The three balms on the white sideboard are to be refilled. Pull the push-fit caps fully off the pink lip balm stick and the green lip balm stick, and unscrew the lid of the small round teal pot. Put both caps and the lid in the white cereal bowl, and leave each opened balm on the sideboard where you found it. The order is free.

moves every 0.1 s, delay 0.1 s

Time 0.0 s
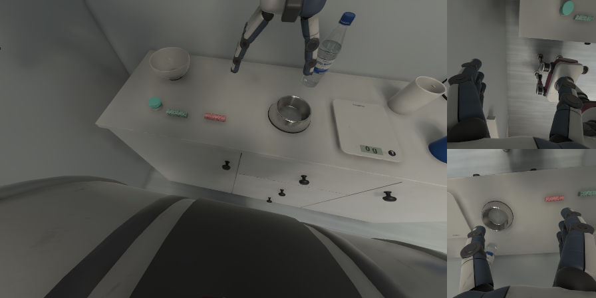C562 R526546326500600500402500520126t500425645i523574647m500574647r477574647e585476275 L395528314500600500598500480126t500576645i523426647m500426647r477426647e467463282

hold
Lr500498499
Lr500490495
Lr500486493
Lr500480489
Lr500485491
Lr500487491
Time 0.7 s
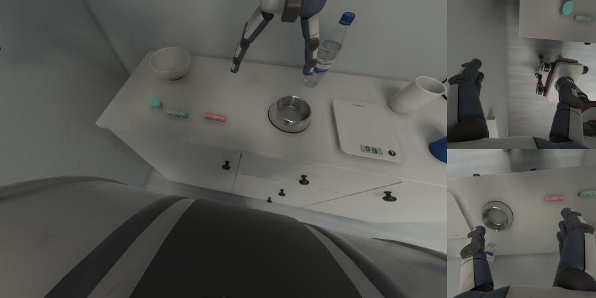C562 R526546326500600500402500520126t500425645i523574647m500574647r477574647e585476275 L395528314500600500598500480126t500576645i523426647m500426647r477409638e467463282

Lr500491493
hold
Rt500501500i500499500m500499500r500499500 Lt500499500i500501500m500501500
Rt500509500i500491500m500491500r500491500 Lt500491500i500509500m500509500
R500500501t500512500i500488500m500488500r500488500 L500500501t500488500i500512500m500512500e502504505
Rt500511499i500489499m500489499r500489499 Lt500489500i500511500m500511500e503505506
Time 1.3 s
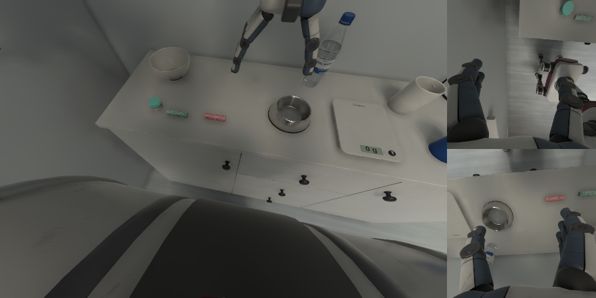C562 R526546326500600500402500520126t500427645i523571647m500571647r477571647e585476275 L395528314500600499598500480126t500573645i523429647m500429647r477398630e467463282

Rt500508499i500490499m500490499r500490499 Lt500491499i500511499m500511499
Rt500507500i500489500m500489500r500489500 Lt500493500i500511500m500511500
Rt500506500i500488500m500488500r500488500 Lt500494500i500511500m500511500
Rt500507500i500488500m500488500r500488500 Lt500494500i500512500m500512500
Rt500507500i500488500m500488500r500488500 Lt500493500i500512500m500512500
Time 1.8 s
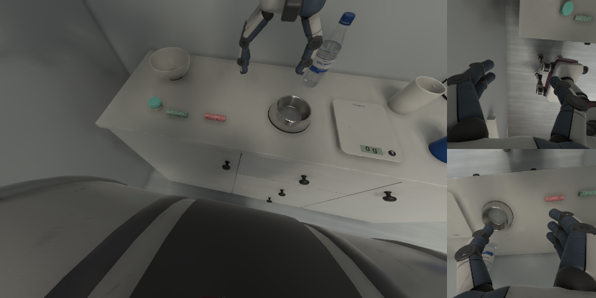C562 R526546327500600500402500520096t500440645i523554647m500554647r477554647e585476275 L395528315500600500598500480096t500560645i523446647m500446647r477398630e468464284

Rt500508499i500488500m500488500r500488500 Lt500492499i500512500m500512500
Rt500509499i500489500m500489500r500489500 Lt500491499i500511500m500511500
Rt500510500i500495500m500495500r500495500 Lt500490500i500505500m500505500
Rt500511500i500496500m500496500r500496500 Lt500490500i500505500m500505500
Rt500511500 Lt500490500
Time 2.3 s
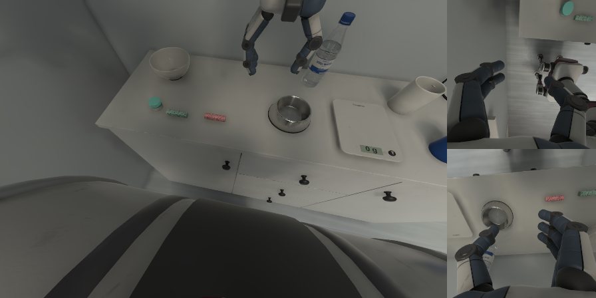C562 R526546327500600500402500520067t500451645i523536647m500536647r477536647e585476275 L395528315500600500598500480068t500549645i523463647m500463647r477398630e468464284

Rt500510500 Lt500490500
Rt500510499i500493499m500493499r500493499 Lt500496499i500505499m500505499
Rt500503500i500499500m500499500r500499500 Lt500485497i500513497m500513497r500502502
Rt500509499i500496500m500496500r500496500 Lt500497500i500502500m500502500r500500499
Rt500500501i500503500m500503500r500503500 Li500496501m500496501
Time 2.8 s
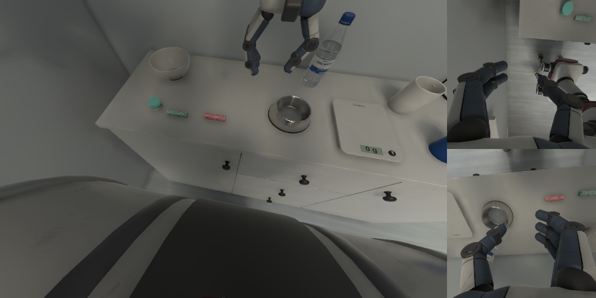C562 R526546327500600500402500520049t500465645i523531646m500531646r477531646e585476275 L395528315500600500598500480049t500537644i523470646m500470646r477398630e468464284

Rt500499500i500502500m500502500r500502500 Lr500498498
Lr500498498
hold
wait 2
L501501500r500497498
L502503500498502499500
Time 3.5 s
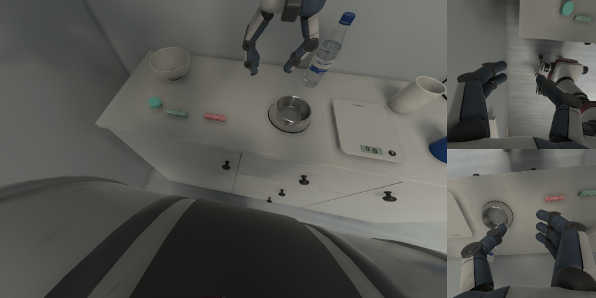C562 R526546327500600500402500520051t500464645i523533646m500533646r477533646e585476275 L395528315500600500598500480051t500535645i523467647m500467647r477402633e468464284

L505506499496504498500r500496496
L509510498493506496500e496500502
L513514497490509494500e494499502
L515517496488512492500e492500505
L518519494486515491500e492500505
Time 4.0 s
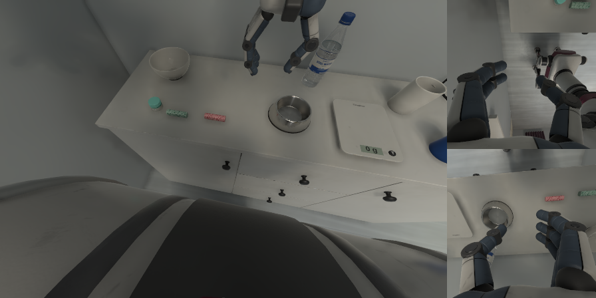C562 R526546327500600500402500520051t500464645i523533646m500533646r477533646e585476275 L398532313505599489596492472051t500535645i523467647m500467647r477398629e466464285

L522520493484517490500e491501506
L524519491482520488500e491501506
L525517490481522486500e488501507
L525515489479524485500e488501507
L525512488478526485500e486502508
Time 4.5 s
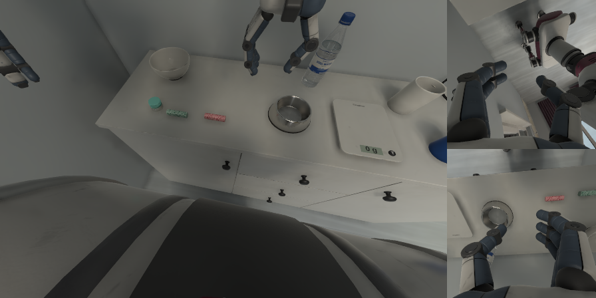C562 R526546327500600500402500520051t500464645i523533646m500533646r477533646e585476275 L411542308515588456577461449051t500535645i523467647m500467647r477397629e461465288

L525509489478528484500e486502508
L523505490478530482500e485502508
L521501493479532481500e484502507
L519500497481534479500e484503507
L520502503483537475500e480503508
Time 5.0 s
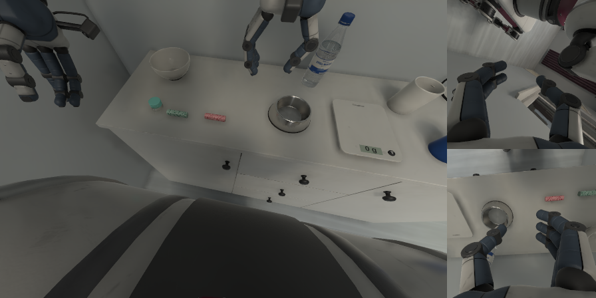C562 R526546327500600500402500520051t500464645i523533646m500533646r477533646e585476275 L423546302503559419527422444051t500535645i523467647m500467647r477397629e454466293

L521504506485539468500e478503508
L524507509487539458500e475505509
L528511512488539450500
L531512513490539446500
L532508511491537446500e470506505
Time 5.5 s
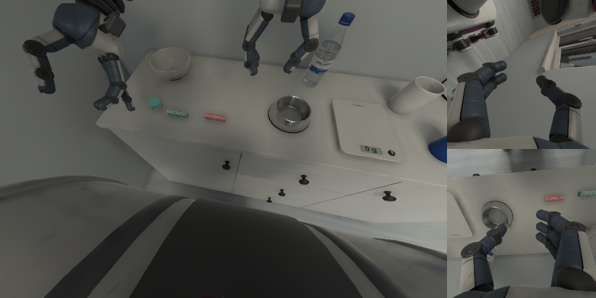C562 R526546327500600500402500520051t500464645i523533646m500533646r477533646e585476275 L435548306473545415438424479051t500535645i523467647m500467647r477397629e442468297

L532504509493535447500e473506504
L532501510494535448500e473506503
L531497510495535450500e471508503
L529493510498535452500e470509502
L525490513502536454500e467511501
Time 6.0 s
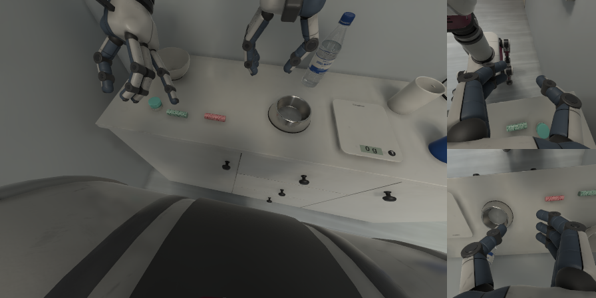C562 R526546327500600500402500520051t500464645i523533646m500533646r477533646e585476275 L452550312472564429411510544051t500535645i523467647m500467647r477397629e427472299

L518487517507535459500e462513499
L507487523513530467500e458517498
L496488529518521476500e459519497
L487491532520512485500e461521496
L482493533521504491500e463520493
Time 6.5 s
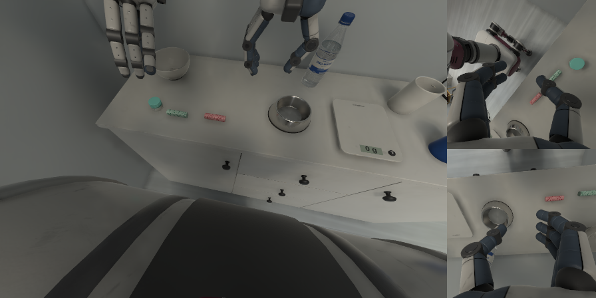C562 R526546327500600500402500520051t500464645i523533646m500533646r477533646e585476275 L459544324488589456471540587051t500535645i523467647m500467647r477397629e406480299

L479494531520498494500e467519492
L479494527518496496500e473518493
L481495524515495498500e479514493
L484495520513495499500e483512494
L486495515510495499500e487508494
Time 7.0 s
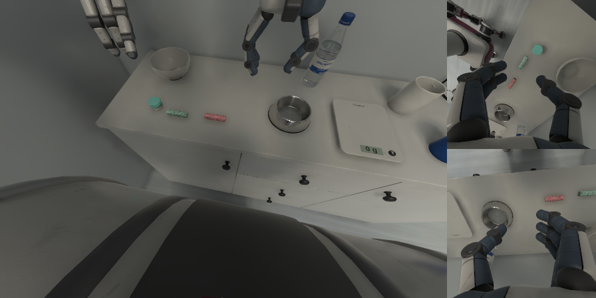C562 R526546327500600500402500520051t500464645i523533646m500533646r477533646e585476275 L449541340499599488473511596051t500536645i523467647m500467647r477397629e390490295

L489496509507496499500e491505495
L495498506504498500500e495504498
L499500503
hold
hold
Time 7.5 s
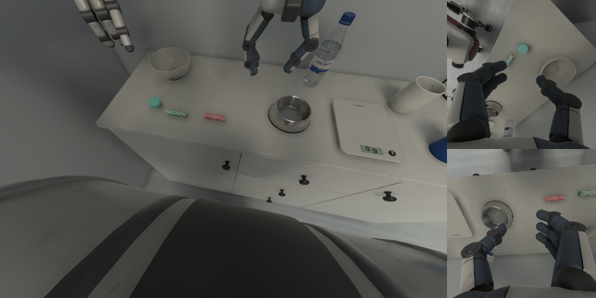C562 R526546327500600500402500520051t500464645i523533646m500533646r477533646e585476275 L444539346500600500468500595051t500536645i523467647m500467647r477397629e386493293

L500500500
L500501500
L500511500
L500523500
L500536500
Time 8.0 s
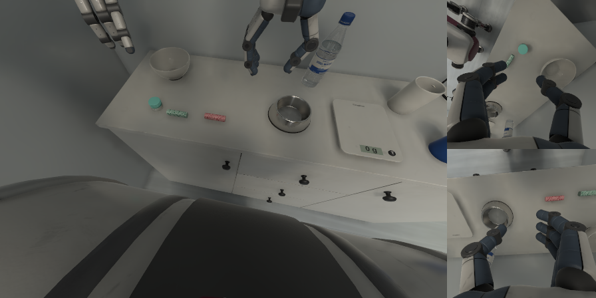C562 R526546327500600500402500520051t500464645i523533646m500533646r477533646e585476275 L444541346500600500468500595051t500536645i523467647m500467647r477397629e385493293

L500544500
L500547500
L500548500
L499547500e496519506
L499545500e497520507
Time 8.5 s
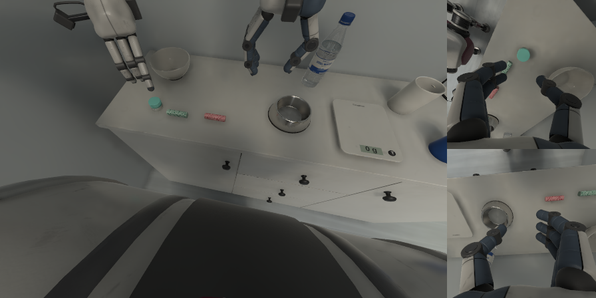C562 R526546327500600500402500520051t500464645i523533646m500533646r477533646e585476275 L444564346500600500468500595051t500536645i523467647m500467647r477397629e383501295

L500538500
L500528500
L500515499
hold
hold
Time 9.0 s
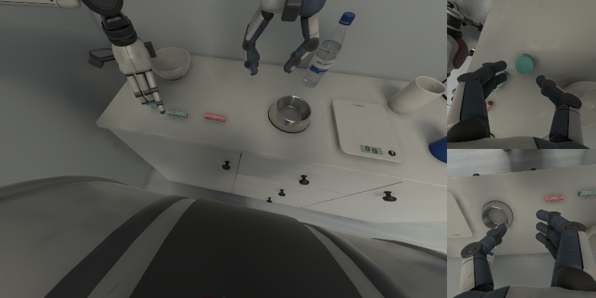C562 R526546327500600500402500520051t500464645i523533646m500533646r477533646e585476275 L444582346500600500468500595051t500536645i523467647m500467647r477397629e383507298

hold
L498509502t500499500
L496519504
L497522503
L499519501
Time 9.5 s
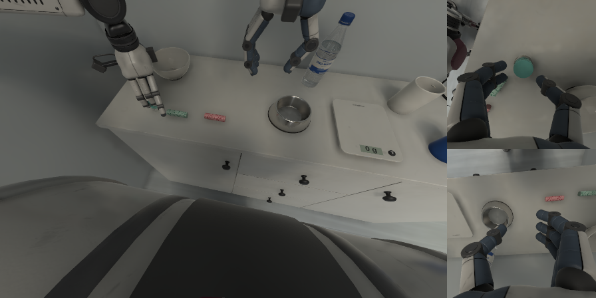C562 R526546327500600500402500520051t500464645i523533646m500533646r477533646e585476275 L443586346500600500468500595051t500535645i523467647m500467647r477397629e383509299

L500511500
hold
hold
Lt500496500i500504500m500504500
Lt500495500i500505500m500505500
Lt500495500i500505500m500505500
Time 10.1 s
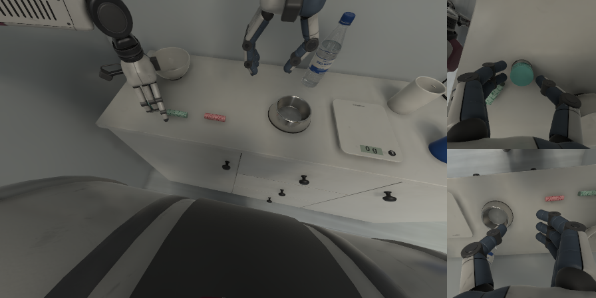C562 R526546327500600500402500520051t500464645i523533646m500533646r477533646e585476275 L443591347500600500468500595050t500534645i523467647m500467647r477397629e383510300

Lt500495500i500505500m500505500
Lt500495500i500505500m500505500
Lt500495500i500505500m500505500
Lt500495500i500505500m500505500
Lt500499500i500505500m500501500
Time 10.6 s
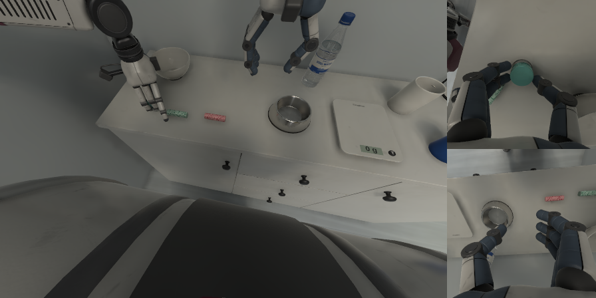C562 R526546327500600500402500520051t500464645i523533646m500533646r477533646e585476275 L443591347500600500468500595036t500528645i523475647m500474647r477397629e383510300

Li500505500
Lt500501500i500505500
Lt500492498i500505498m500506498r500501501
Lt500476491i500515494m500518494r500504503
Lt500469486i500521491m500523491r500506505
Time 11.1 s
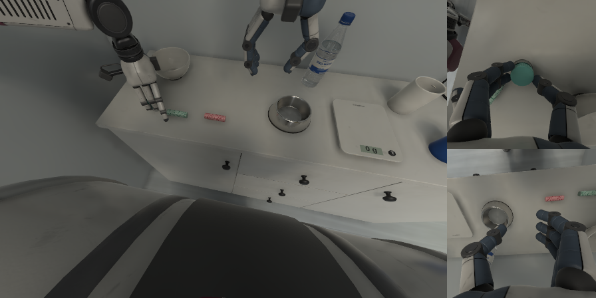C562 R526546327500600500402500520051t500464645i523533646m500533646r477533646e585476275 L443591346500600500468500595035t500528645i523480647m500475647r477398629e383510300

Lt500471487m500523492r500506505
Li500521492r500506505
Lt500473489m500524492r500506505
Lr500507505
Lr500507504
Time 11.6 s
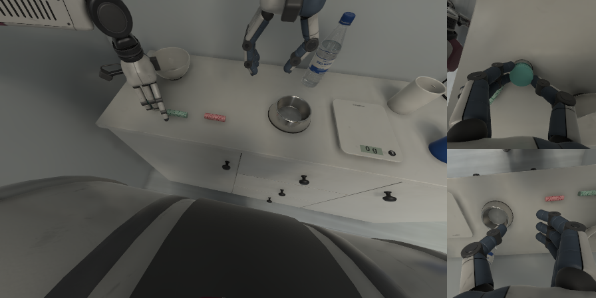C562 R526546327500600500402500520051t500464645i523533646m500533646r477533646e585476275 L443591346500600500468500595030t500524644i523481646m500476646r477406636e383510300

Lr500507504
R500500500500500501500 L500498500m500524491r500507504
R501500501499503507500 L501486500r500507504
R503501503497505514500 L503473500500500499500r500507504
R505501504496507520500 L511468500499500494500
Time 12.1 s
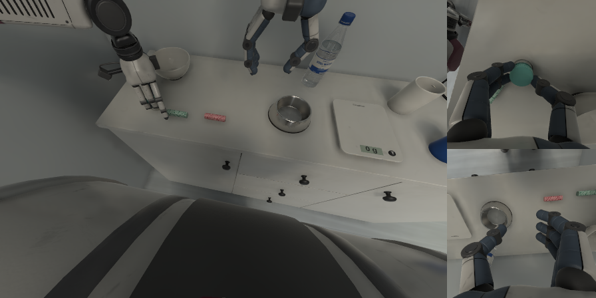C562 R526546327496600500402496521051t500464645i523533646m500533646r477533646e587477275 L443589346500600500468500595030t500524644i523481646m500476646r477416642e383509299

R505502505495509524500 L517472499497500488500r500504502
R504503505494510527500 L519478499496500482500t500470486i500524489m500527489e490508493
R504503505495510528500 L520482498495500477500t500467484i500527488m500530488e487514492
R504502505495510527500 L523483498495500475500t500464481i500530486m500533486e487515492
R504502505494510527500 L526481498495500474500e490514494
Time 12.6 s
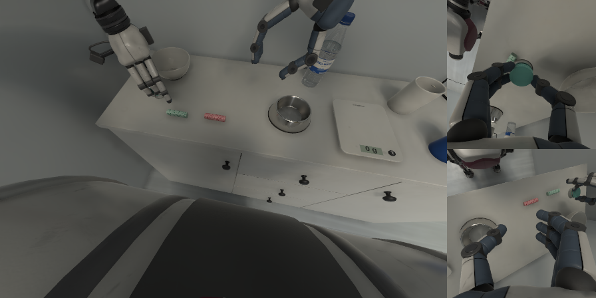C562 R527547329453588495418458538051t500464645i523533646m500533646r477533646e607491273 L452575346525597495470513594030t500524644i523481646m500476646r477422645e379510295

R504503505494510527500 L527481498494500474500i500529486e492515496
R504503505495510527500 L527481499494500474500m500532486
R502504503495510527500e527549489 L528481498495500474500
R501505504495510528500e525559489 L528482498495500474500
R501504504495510528500e520565488 L528482498495500474500
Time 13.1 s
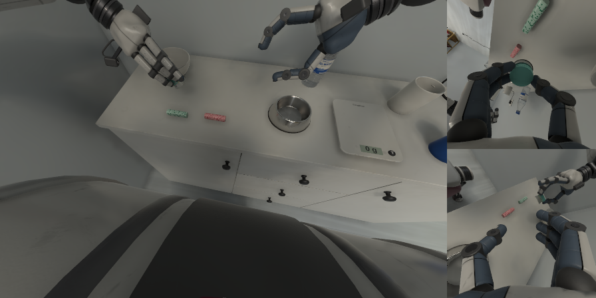C562 R528548332416554500456431557051t500464645i523534646m500533646r477534646e624513268 L468564345567573486481534592030t500524644i523481646m500476646r477422645e376517294

R500504503495509528500e514567487 L528482498495500473500
R498503502495509528500e507567486 L528481498495500473500
R496503503495509526500e500566487 L528483498494500474500
R490503506496508520500e493554493 L529484498494500475500
R483502507497505514500e487540502 L527484497495500476500
